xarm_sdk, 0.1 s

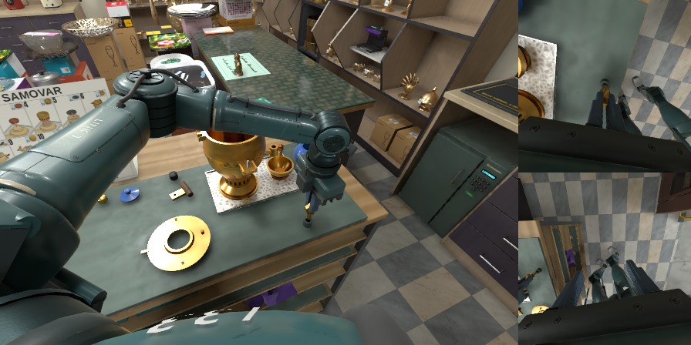R 336 -288 311, -1 0 -100, -57 -82 0, 72. L 477 56 95, 1 0 -100, -70 -71 -1, 7. Base. Head 23 44. Camera 105 32 542, 66 28 -70, 39 -92 0
right.set_servo_cartesian([335.5, -288.3, 311.4, 179.8, 0.3, -34.5])
right.set_gripper_position(555)
left.set_servo_cartesian([477.2, 56.0, 95.4, -179.3, -0.4, -44.7])
left.set_gripper_position(53)
base.move(0.0, 0.0, 0.0)
head.move(23.2, 44.0)

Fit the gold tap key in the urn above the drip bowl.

right.set_servo_cartesian([335.4, -288.3, 311.4, 179.8, 0.3, -34.5])
left.set_servo_cartesian([491.8, 71.9, 135.2, -179.3, -0.4, -35.4])
left.set_gripper_position(0)
base.move(-0.1, 0.1, 0.0)
